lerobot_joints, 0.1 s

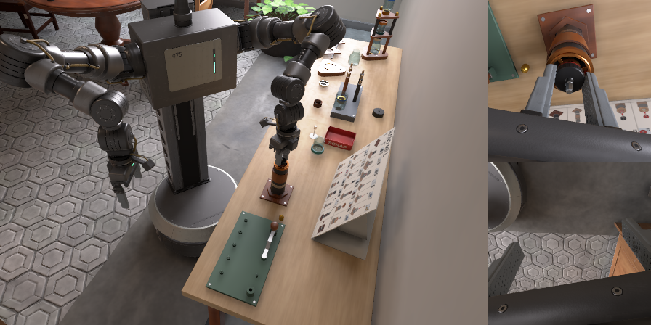R joints -47 136 40 119 -61 18 100, 458 -358 961, 0 0 -100, 83 -56 0, 110. L joints 117 16 -130 106 -53 17 -166, 512 161 907, 0 0 -100, -30 95 0, 30. Torso joints 679. Base. Camera 1209 -407 1764, -61 36 -70, 48 88 3
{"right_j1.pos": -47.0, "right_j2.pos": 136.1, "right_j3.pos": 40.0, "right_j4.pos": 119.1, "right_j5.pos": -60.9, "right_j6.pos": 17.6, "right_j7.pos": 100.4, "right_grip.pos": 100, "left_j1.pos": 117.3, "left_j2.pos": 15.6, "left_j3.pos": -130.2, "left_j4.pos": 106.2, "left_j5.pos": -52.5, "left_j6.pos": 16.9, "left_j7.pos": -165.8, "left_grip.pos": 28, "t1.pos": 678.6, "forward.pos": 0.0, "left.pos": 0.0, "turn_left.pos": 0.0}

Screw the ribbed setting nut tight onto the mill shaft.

{"right_j1.pos": -47.0, "right_j2.pos": 136.0, "right_j3.pos": 40.0, "right_j4.pos": 119.1, "right_j5.pos": -60.9, "right_j6.pos": 17.6, "right_j7.pos": 100.4, "right_grip.pos": 100, "left_j1.pos": 117.3, "left_j2.pos": 15.5, "left_j3.pos": -130.1, "left_j4.pos": 106.1, "left_j5.pos": -52.6, "left_j6.pos": 16.9, "left_j7.pos": -165.5, "left_grip.pos": 37, "t1.pos": 678.6, "forward.pos": 0.0, "left.pos": 0.0, "turn_left.pos": 0.0}
